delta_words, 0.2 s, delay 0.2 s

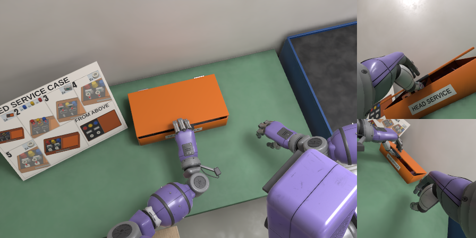R 270 1209 466, -17 97 19, -65 -26 72, 27, tips 15 26 124, 21 68 125, 4 68 125, -13 68 122. L -11 1201 515, -20 58 79, 14 82 -56, 21, tips 15 -29 125, 21 -64 125, 4 -65 125, -13 -66 122. Base. Camera 1300, -2 91 41, 100 3 0

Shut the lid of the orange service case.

R right 0 close 1t501500500i500500500m500500500r500500500 L down 15 tipaway 0 close 1t499498500i500500500m500500500 B500500500
